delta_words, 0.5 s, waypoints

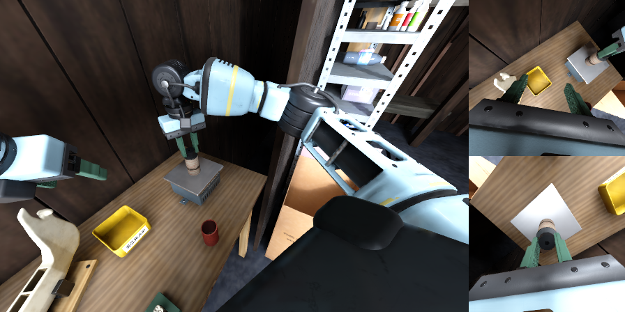R -140 301 387, 0 100 0, -81 0 -59, 29. L -292 214 194, -12 84 53, 97 0 23, 73. Base. Camera 479, 0 64 77, 100 0 0

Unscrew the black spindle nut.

R away 2 ccw 24 open 13 L up 1 B500500500
